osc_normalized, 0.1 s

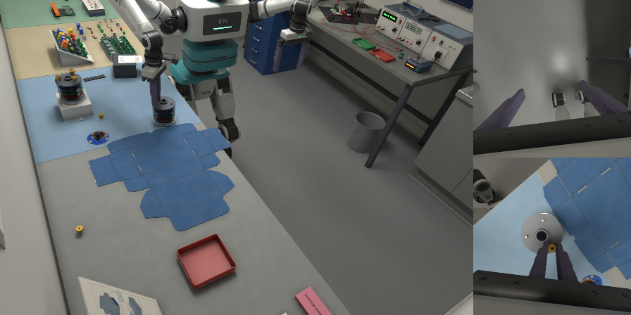R 376 -424 119, 1 0 -100, 71 -70 0, 18. L 491 155 234, 0 0 -100, 0 -100 0, 128. Base. Camera 1541 -822 948, -59 44 -68, 50 86 11

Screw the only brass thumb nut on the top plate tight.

[0.000, 0.000, 0.000, 0.000, 0.000, 0.000, 0.49, 0.000, 0.000, 0.000, 0.000, 0.000, 0.000, -1.00, 0.000, 0.000, 0.000]
